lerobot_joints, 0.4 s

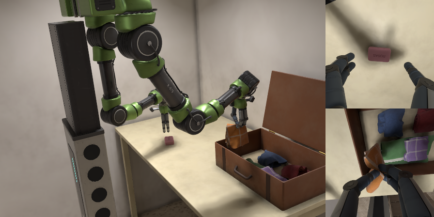R joints -8 24 87 40 -101 110, 595 -80 227, 0 0 -100, -1 -100 0, 0, tips 0 -8 144, 12 5 146, -12 5 146. L joints 20 -7 106 -29 -72 -131, 427 401 111, 0 0 -100, 40 92 0, 112, tips 0 65 145, 12 -64 147, -12 -64 147. Torso joints 731. Base. Camera -308 -1254 815, 38 87 -31, 90 -43 -9
{"right_j1.pos": -7.8, "right_j2.pos": 23.5, "right_j3.pos": 87.5, "right_j4.pos": 40.1, "right_j5.pos": -100.9, "right_j6.pos": 110.0, "right_grip.pos": 0, "right_thumb_x.pos": 0.0, "right_thumb_y.pos": -7.9, "right_thumb_z.pos": 144.5, "right_index_x.pos": 11.5, "right_index_y.pos": 4.7, "right_index_z.pos": 146.2, "right_middle_x.pos": -11.5, "right_middle_y.pos": 5.1, "right_middle_z.pos": 146.3, "left_j1.pos": 19.9, "left_j2.pos": -6.8, "left_j3.pos": 106.3, "left_j4.pos": -29.4, "left_j5.pos": -72.0, "left_j6.pos": -131.0, "left_grip.pos": 89, "left_thumb_x.pos": 0.0, "left_thumb_y.pos": 65.2, "left_thumb_z.pos": 145.3, "left_index_x.pos": 11.5, "left_index_y.pos": -63.8, "left_index_z.pos": 146.5, "left_middle_x.pos": -11.5, "left_middle_y.pos": -63.7, "left_middle_z.pos": 146.8, "t1.pos": 731.2, "forward.pos": 0.0, "left.pos": 0.0, "turn_left.pos": 0.0}

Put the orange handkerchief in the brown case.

{"right_j1.pos": -8.5, "right_j2.pos": 22.0, "right_j3.pos": 80.9, "right_j4.pos": 39.3, "right_j5.pos": -94.1, "right_j6.pos": 105.2, "right_grip.pos": 0, "right_thumb_x.pos": 0.0, "right_thumb_y.pos": 8.0, "right_thumb_z.pos": 136.5, "right_index_x.pos": 11.5, "right_index_y.pos": -7.0, "right_index_z.pos": 140.4, "right_middle_x.pos": -11.5, "right_middle_y.pos": -6.8, "right_middle_z.pos": 140.7, "left_j1.pos": 19.9, "left_j2.pos": -6.8, "left_j3.pos": 106.3, "left_j4.pos": -29.4, "left_j5.pos": -72.0, "left_j6.pos": -131.0, "left_grip.pos": 89, "left_thumb_x.pos": 0.0, "left_thumb_y.pos": 65.3, "left_thumb_z.pos": 144.9, "left_index_x.pos": 11.5, "left_index_y.pos": -63.5, "left_index_z.pos": 146.2, "left_middle_x.pos": -11.5, "left_middle_y.pos": -64.4, "left_middle_z.pos": 146.4, "t1.pos": 731.3, "forward.pos": 0.0, "left.pos": 0.0, "turn_left.pos": 0.0}
